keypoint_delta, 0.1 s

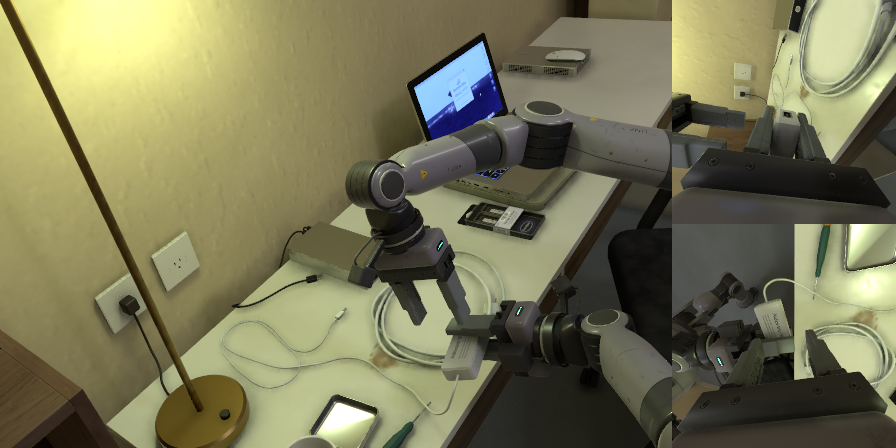R 36 598 621, 28 95 -17, -83 32 46, 59. L 66 664 632, -79 34 50, 30 94 -17, 31. Camera 780, -10 56 82, 98 18 0

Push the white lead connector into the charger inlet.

R504500546483507491494499512 L500499500491470506510529496
